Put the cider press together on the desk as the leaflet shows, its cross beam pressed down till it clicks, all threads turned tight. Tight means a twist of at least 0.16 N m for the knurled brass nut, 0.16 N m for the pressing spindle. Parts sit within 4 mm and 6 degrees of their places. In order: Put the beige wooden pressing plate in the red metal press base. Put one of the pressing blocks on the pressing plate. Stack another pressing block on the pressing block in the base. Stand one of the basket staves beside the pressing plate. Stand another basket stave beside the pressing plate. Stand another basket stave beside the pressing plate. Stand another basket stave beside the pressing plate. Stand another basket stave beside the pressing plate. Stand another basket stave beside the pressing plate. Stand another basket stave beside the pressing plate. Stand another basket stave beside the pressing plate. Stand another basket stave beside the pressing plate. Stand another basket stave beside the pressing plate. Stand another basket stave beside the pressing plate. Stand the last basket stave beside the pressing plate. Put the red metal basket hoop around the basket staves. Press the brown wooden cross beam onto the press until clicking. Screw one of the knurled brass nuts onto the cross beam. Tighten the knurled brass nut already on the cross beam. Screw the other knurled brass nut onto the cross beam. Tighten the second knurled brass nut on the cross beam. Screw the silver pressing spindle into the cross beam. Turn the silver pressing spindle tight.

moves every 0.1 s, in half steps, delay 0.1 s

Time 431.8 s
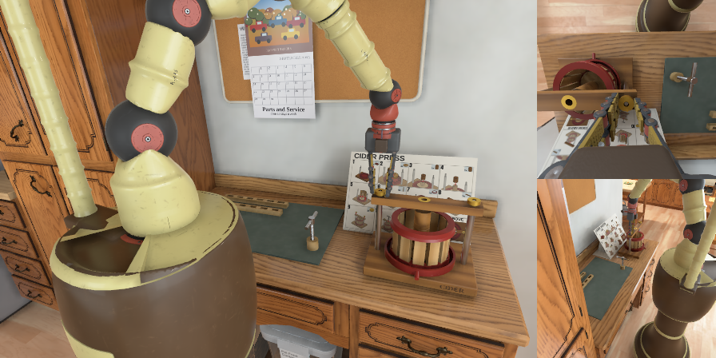C524 R575612471501600500411501546030e507470435

hold
hold
R498496497500500500510
R498496497500500500509
hold
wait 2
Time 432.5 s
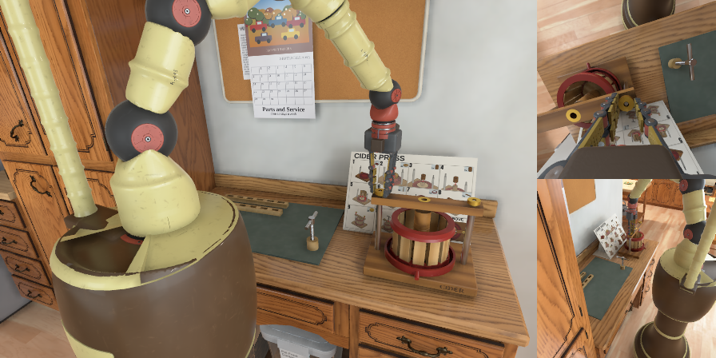C524 R575612471501600500421500561030e507470434

hold
hold
R496496500
R496496500500492500500
R496496500500456500500
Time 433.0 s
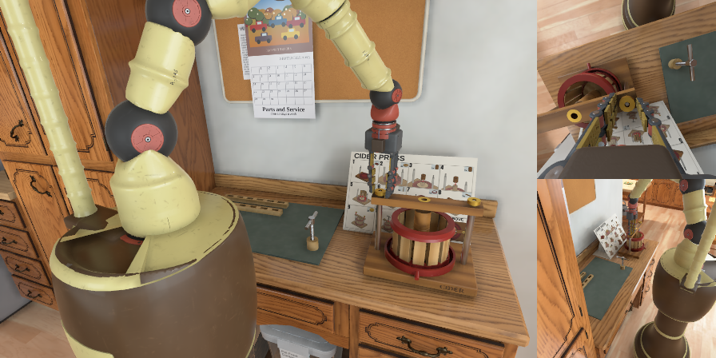C524 R575612471501600500421500561039e507470434

R497496499500416500500
R497496499500394500500
R496496498500390500500
R496496498500392500500
R497496499500392500500
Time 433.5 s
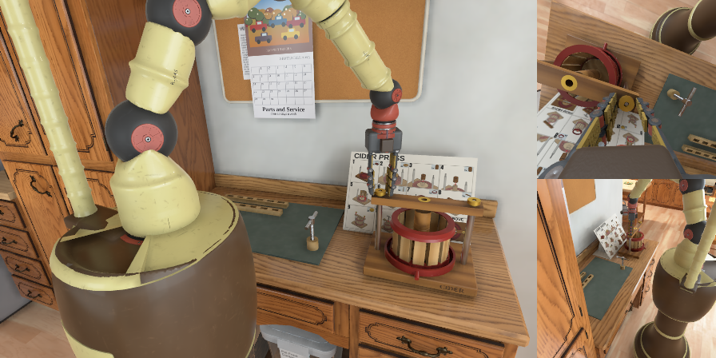C524 R575612471500600500400500494039e507470435

R497496499502392499500
R497496499502392499500
R496496498500392500500
R497496499500390500500
R497496499500390500500
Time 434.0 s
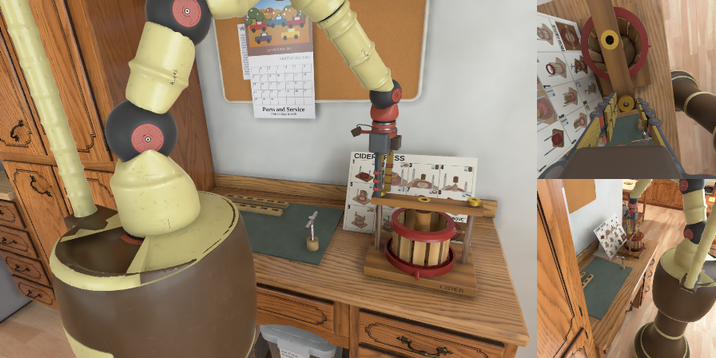C524 R575611471500600500450500413039e507470434

R497496499500392500500
R497496499500392500500
R497496499502392499500
R496496498502392499500
R496496498500392500500
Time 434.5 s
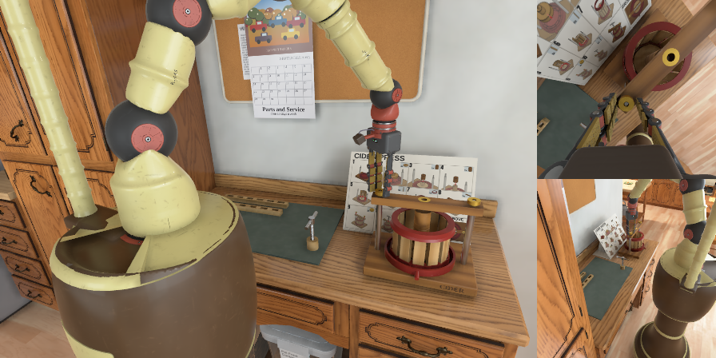C524 R575611471500600500546500411039e507470435

R497496499500390500500
R497498499500390500500
R497498499502392499500
R497496499502392499500
R497494499502392499500
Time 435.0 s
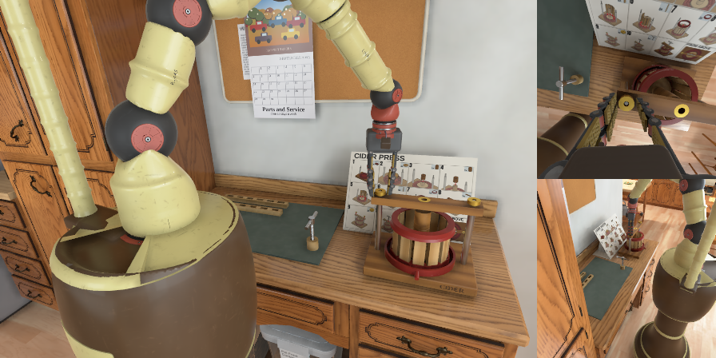C524 R575612471500600500600500491039e507471435

R496496498499392498500
R496496498499392498500
R496496500500390500500
R496496500502390499500
R497498499502392499500
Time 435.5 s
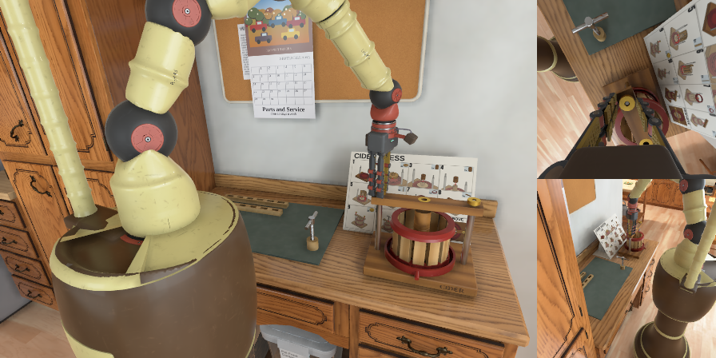C524 R575611471500600500562500579039e507470435

R497496499500392500500
R497496499500398500500
R497496499500436500500
R496496498500476500500
hold
